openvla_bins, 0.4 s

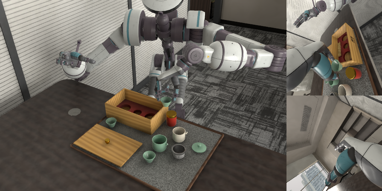R -294 -161 1363, 71 23 -66, -69 3 -73, 119, tips 21 -14 152, 30 130 154, 6 130 155. L 111 13 1443, -3 98 18, 99 6 -15, 32, tips 22 -22 153, 22 -93 154, 9 -55 82. Camera 1760, -4 -83 -55

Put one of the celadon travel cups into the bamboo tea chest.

128 128 128 128 128 128 255 128 128 128 128 128 128 128 128 128 59 106 156 128 152 144 35 128 128 128 128 128 128 128 128 128
